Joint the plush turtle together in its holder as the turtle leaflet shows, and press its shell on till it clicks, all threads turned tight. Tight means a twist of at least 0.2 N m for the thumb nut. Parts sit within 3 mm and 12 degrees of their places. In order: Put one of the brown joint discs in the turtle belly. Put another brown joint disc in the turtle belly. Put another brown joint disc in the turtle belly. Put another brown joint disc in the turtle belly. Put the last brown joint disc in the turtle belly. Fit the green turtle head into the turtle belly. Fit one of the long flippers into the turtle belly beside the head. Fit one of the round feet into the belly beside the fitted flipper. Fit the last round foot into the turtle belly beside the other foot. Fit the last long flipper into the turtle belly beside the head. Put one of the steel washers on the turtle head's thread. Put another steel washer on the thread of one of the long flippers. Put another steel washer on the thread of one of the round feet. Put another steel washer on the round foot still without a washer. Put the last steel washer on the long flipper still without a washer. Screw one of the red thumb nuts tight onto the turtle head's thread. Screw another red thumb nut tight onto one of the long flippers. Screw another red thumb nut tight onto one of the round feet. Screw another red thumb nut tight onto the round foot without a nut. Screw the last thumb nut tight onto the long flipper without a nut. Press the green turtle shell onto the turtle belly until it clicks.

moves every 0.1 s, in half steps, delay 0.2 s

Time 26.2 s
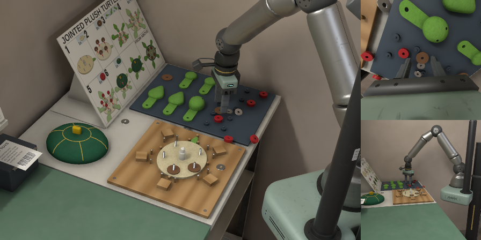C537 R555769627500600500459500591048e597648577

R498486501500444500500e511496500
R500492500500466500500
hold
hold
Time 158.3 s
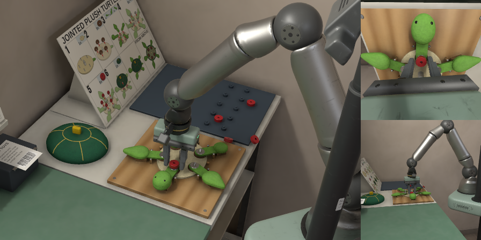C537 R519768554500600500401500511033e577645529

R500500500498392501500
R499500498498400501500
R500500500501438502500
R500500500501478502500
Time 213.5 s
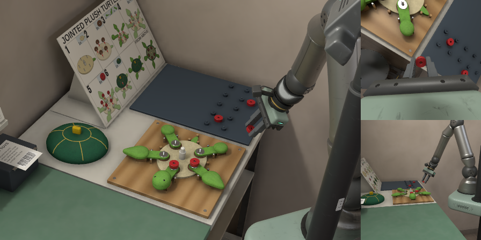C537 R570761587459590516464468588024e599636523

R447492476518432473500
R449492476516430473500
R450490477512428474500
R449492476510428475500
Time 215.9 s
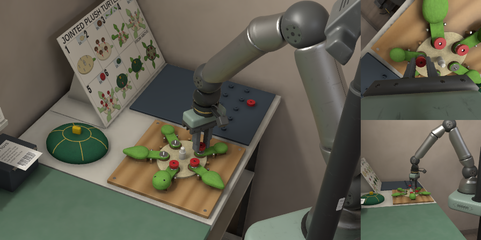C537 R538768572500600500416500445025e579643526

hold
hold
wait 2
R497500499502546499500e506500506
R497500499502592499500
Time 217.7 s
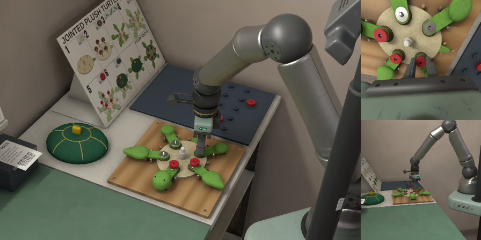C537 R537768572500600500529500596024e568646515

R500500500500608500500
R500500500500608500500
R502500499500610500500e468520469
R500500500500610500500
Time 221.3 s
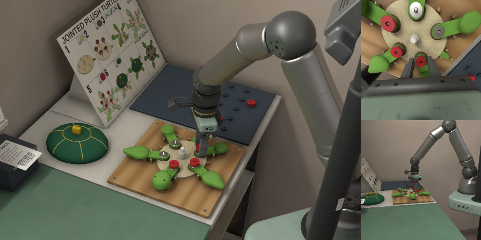C537 R537768572500600500451500587033e572645519

R500500500500392500500
R500500500500392500500e517496517
R500500500500392500500
R499500498500390500500
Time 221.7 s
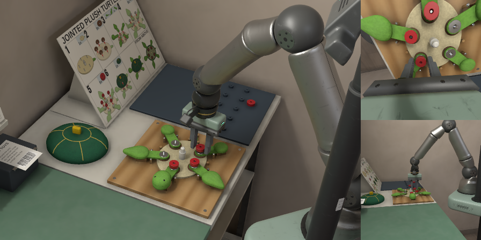C537 R538768572500600500405500533033e577644524

R502500499498392501500
R500500500498400501500
R500500500500438500500
R500498500500478500500
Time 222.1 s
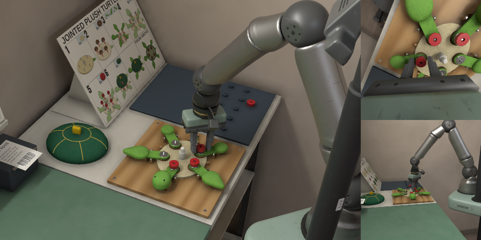C537 R538768572500600500411500454033e581643529

hold
R500500500500502500467
hold
hold
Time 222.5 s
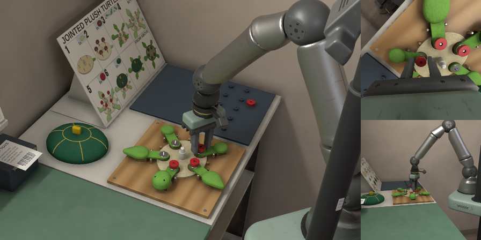C537 R538768572500600500416500446026e582643529

hold
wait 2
R500500500500546500500
R500500500500592500500
R500500500500608500500
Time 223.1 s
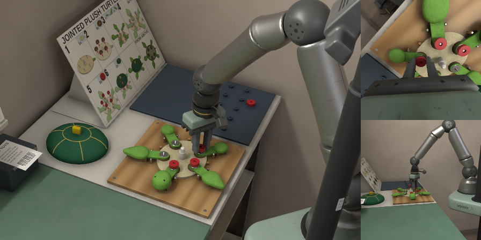C537 R538768572500600500405500467025e581643529

R500500500500608500500
R500500500502610499500
R500500500502610499500
R500500500500610500500
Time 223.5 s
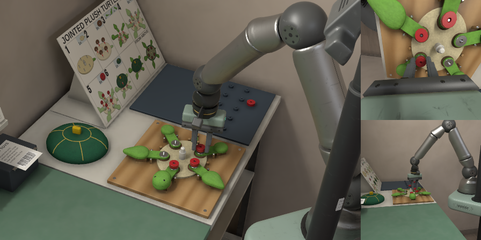C537 R537768572500600500408500539025e578643525

R500502500500608500500e477506476
R500500500500608500500
R500500500500610500500
R500500500500610500500
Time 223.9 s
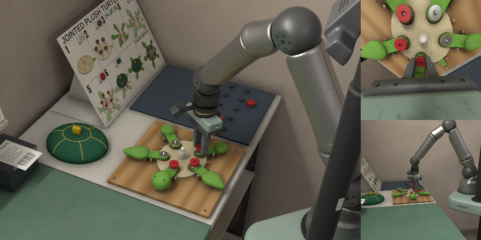C537 R537768572500600500467500594025e574644520

R500500500500608500500e471508472
R502500499500608500500
R500500500502608499500
R501500502500610500500
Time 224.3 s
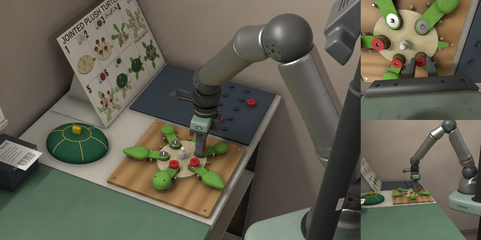C537 R537768572500600500548500588025e568646515

R500500500500610500500e470516470
R500500500499608498500
R500500500500608500500
R500502500500608500500e468522469
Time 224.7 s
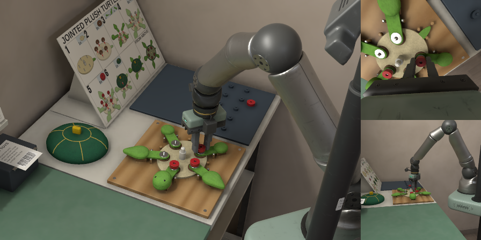C537 R537768572500600500599500513025e562649509

R500500500500610500500
R500500500502610499500
R502500499499608498500e463530466
R500500500500608500500
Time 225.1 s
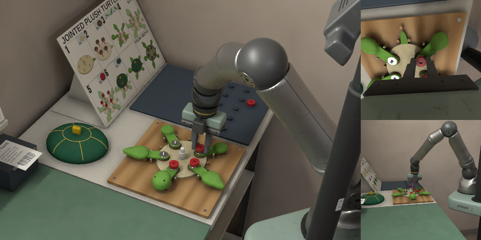C537 R537768572500600500582500443025e555654502

R500500500500608500500
R500500500500610500500e464540470
R500500500500602500510
R500500500500562500508
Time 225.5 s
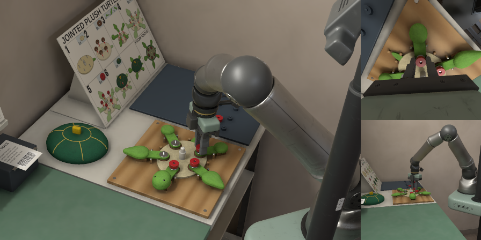C537 R538768572500600500513500401025e547662495

hold
hold
R500502500500492500500
R500500500500454500500
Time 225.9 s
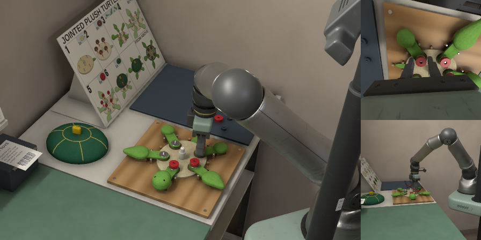C537 R537768572500600500485500401033e545665493

R502500499499412498500e524472519
R500500500500394500500
R498500501500392500500
R500498500500392500500e533468529
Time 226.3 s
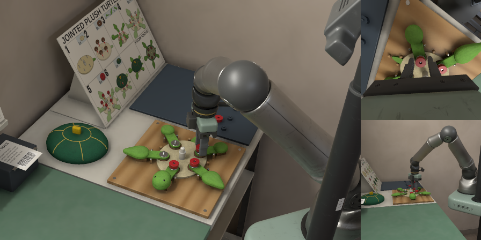C537 R537768572500600500549500413033e549659497

R500498500500390500500
R500500500500390500500
R500500500500392500500e531476529
R500500500500392500500
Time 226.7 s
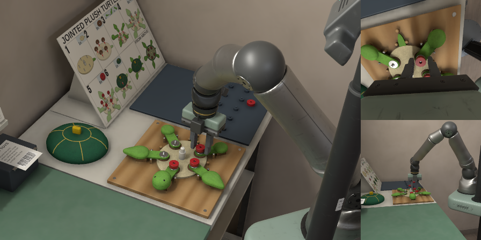C537 R537768572500600500595500468033e557652504

R500500500500392500500
R500500500500392500500e527484529
R499500498499392498500
R500500500499390498500
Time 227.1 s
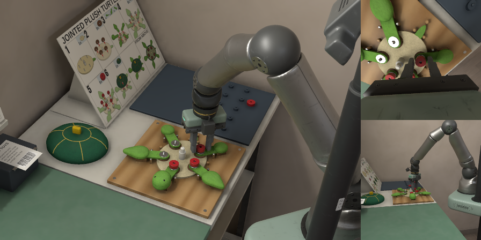C537 R537768572500600500587500549033e564648511

R501500502498390501500
R500498500498392501500e525490523
R500498500500392500500
R499500498500392500500
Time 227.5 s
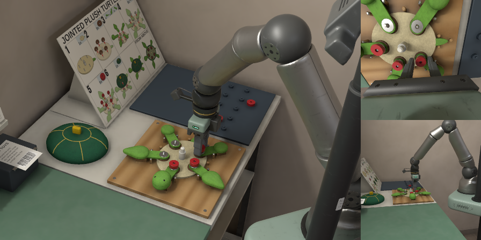C537 R538768572500600500522500598033e570645517

R502500499500392500500
R500500500500390500500e519494519
R500500500500390500500
R500500500500392500500
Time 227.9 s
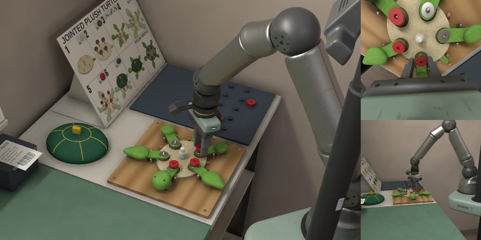C537 R538768572500600500442500582033e575644522

R500500500500392500500
R500500500498392501500
R500500500498392501500e517498517
R500500500500392500500
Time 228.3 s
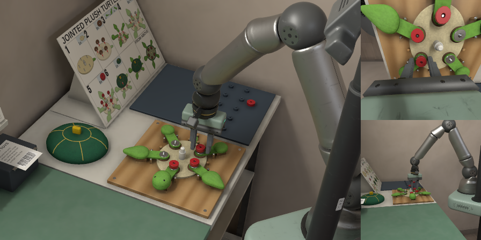C537 R537768572500600500401500512033e580643527

R499500498500398500500
R500500500500438500500
R500500500501480502500
hold
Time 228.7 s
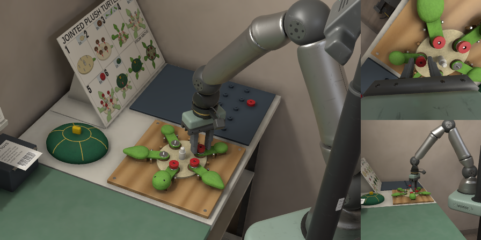C537 R538768572500600500416500446033e583643530

R500500500500500500467
hold
hold
hold
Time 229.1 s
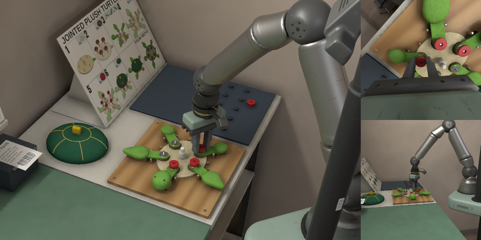C537 R538768572500600500416500445026e583643530

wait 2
R500500500500546500500
R500500500500594500500
R500500500500608500500
R500500500500608500500
R500500500500610500500
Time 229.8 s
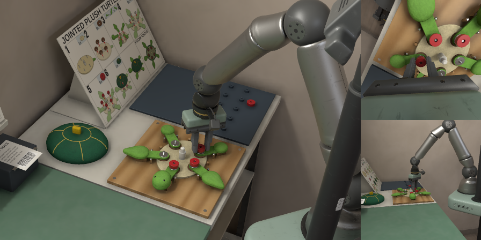C537 R537768572500600500400500498026e581643528

R500500500500610500500e479504478
R500500500500608500500
R500500500500608500500
R503500501500610500500
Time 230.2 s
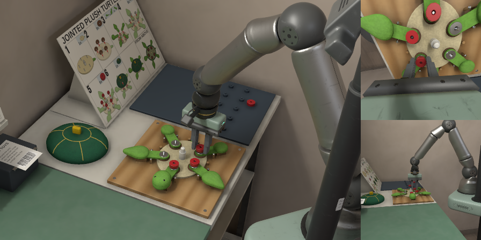C537 R537768572500600500424500565026e576644523

R502500499500610500500e476504474
R502500499500608500500
R502500499500608500500
R502500499500610500500
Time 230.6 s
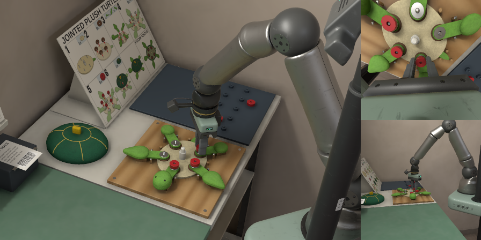C537 R537768572500600500498500600026e572645518

R502500499500610500500e473512471
R502500499500608500500
R501500497500608500500
R501500497500610500500
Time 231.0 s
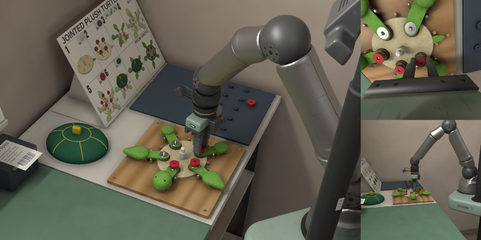C537 R537768572500600500573500568026e566647513

R502500499500610500500e465518468
R500500500500608500500
R500500500499608498500
R500500500500608500500
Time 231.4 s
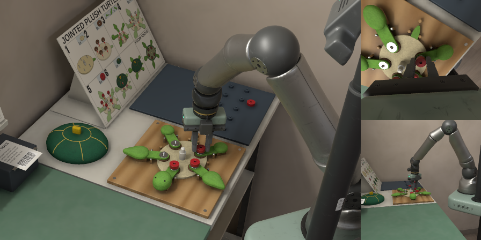C537 R538768572500600500598500481026e559651506

R500500500502610499500e465530466
R500500500500610500500
R500500500500608500500
R500500500500608500500e463538468
